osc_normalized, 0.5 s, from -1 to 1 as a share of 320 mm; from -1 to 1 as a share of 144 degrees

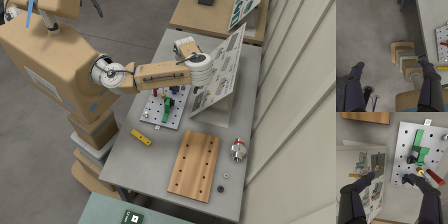R 345 -386 180, 9 -4 -100, -42 91 -7, 79, tips 0 -48 146, 0 47 146. L 347 218 396, 0 0 -100, 0 -100 0, 126, tips 0 75 146, 0 -74 147. Base. Camera -355 -780 1207, 44 32 -84, 59 -81 0

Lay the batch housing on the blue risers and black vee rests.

[-0.146, -0.130, -0.017, -0.002, -0.012, -0.032, -0.26, 0.000, 0.000, 0.000, 0.000, 0.000, 0.000, -0.001, 0.000, 0.000, 0.000, 0.000, 0.000, -1.00, 0.000, 0.000, 0.000, 0.000, 0.000, 0.000, 0.000, 0.000, 0.000]
